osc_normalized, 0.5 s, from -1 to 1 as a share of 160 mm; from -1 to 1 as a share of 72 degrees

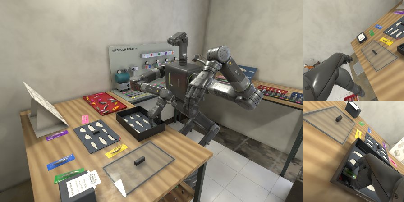R 362 170 31, -3 -1 -100, 99 11 -3, 15, tips 16 26 124, 15 68 126, 7 43 67, -10 40 60, -22 40 54. L 351 491 330, 0 0 -100, -98 -17 0, 96, tips 15 12 123, 21 -106 124, 4 -106 125, -13 -107 122, -28 -104 102. Base. Camera 837 971 625, -44 -80 -41, -87 49 0

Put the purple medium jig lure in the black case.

[0.073, -0.371, 0.440, -0.001, -0.001, 0.041, 0.69, 0.000, 0.000, 0.000, 0.000, 0.000, 0.000, 0.000, 0.004, 0.016, 0.001, -0.001, 0.018, 0.001, -0.006, 0.027, -0.002, 0.001, 0.000, 0.000, 0.000, 0.000, -1.00, 0.000, 0.000, 0.000, 0.000, 0.000, 0.000, 0.000, 0.000, 0.000, 0.000, 0.000, 0.000, 0.000, 0.000, 0.000, 0.000, 0.000, 0.000]
